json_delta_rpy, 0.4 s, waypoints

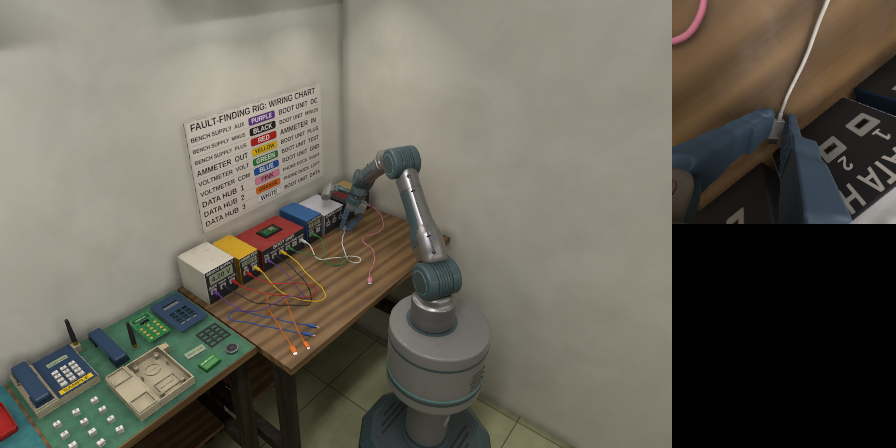R 618 -243 12, 27 20 -94, 75 56 33, 14. Base. Camera -512 1146 1087, 56 -66 -51, -77 -64 -1

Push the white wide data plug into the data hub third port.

{"arm": {"position": {"x": -1.7, "y": 0.0, "z": 6.3}, "rotation": {"roll": 0.4, "pitch": -0.3, "yaw": 2.5}, "grip": 0.13}, "base": {"forward": 0.2, "left": 0.0, "turn_left": 0.0}}
